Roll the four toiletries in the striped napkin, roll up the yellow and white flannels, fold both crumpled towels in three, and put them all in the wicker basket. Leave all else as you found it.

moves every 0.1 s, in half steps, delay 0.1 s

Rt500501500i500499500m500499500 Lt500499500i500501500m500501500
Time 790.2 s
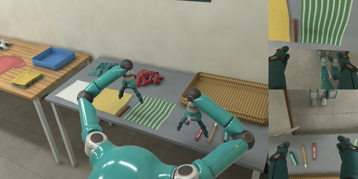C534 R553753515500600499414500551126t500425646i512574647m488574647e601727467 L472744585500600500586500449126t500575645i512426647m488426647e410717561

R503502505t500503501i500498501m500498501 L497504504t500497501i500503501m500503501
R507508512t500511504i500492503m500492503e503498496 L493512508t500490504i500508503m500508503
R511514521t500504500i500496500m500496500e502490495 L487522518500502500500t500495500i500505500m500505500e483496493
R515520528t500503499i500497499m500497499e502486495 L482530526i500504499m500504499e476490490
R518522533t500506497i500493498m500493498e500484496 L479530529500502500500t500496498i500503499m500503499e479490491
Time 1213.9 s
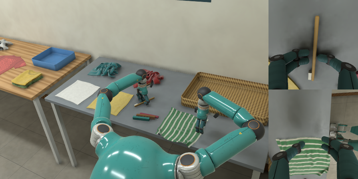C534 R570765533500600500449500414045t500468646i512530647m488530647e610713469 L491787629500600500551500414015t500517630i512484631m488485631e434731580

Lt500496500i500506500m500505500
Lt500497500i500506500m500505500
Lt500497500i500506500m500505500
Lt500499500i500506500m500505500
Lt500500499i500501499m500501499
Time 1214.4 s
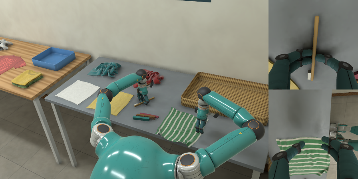C534 R570765533500600500449500414045t500468646i512530647m488530647e610713469 L491787629500600500551500414005t500513631i512491632m488491631e434731580

L500502500t500498497i500502497m500502498
L500504500t500496497
L500504500i500503499m500503499
L500504500i500503499
hold
R500500500 Lm500502499
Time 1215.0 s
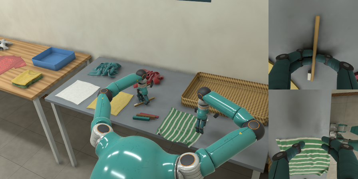C534 R570765532500600500449500414045t500468646i512530647m488530647e610713469 L491788629500600500551500414004t500513629i512492630m488491630e434731580

hold
L500504500
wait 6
L498496501
L498488501
L500482500
L500480500
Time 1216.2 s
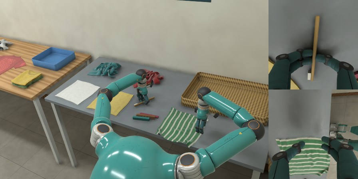C534 R570765533500600500449500414045t500468646i512530647m488530647e610713469 L490786630500600500551500414004t500513629i512492631m488491630e434730580

L500480500
L500482500
L500482500
L500482500
hold
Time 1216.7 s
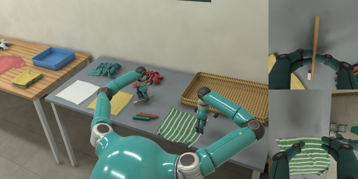C534 R570765533500600500449500414045t500468646i512530647m488530647e610713469 L490781630500600500551500414004t500513629i512492631m488491630e435728580

L502496499
hold
hold
hold
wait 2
R504502498 L505498493499494498500
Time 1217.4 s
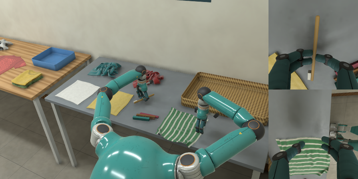C534 R570765533500600500449500414045t500468646i512530647m488530647e610713469 L490780629500600500551500414004t500513629i512492631m488491630e435728580

R509502495 L511494483499484498500
R514504492 L517490473500476500500
R517506493 L522488465500470500500
R519506492 L525486462500468500500
R519506492 L524486460499468498500
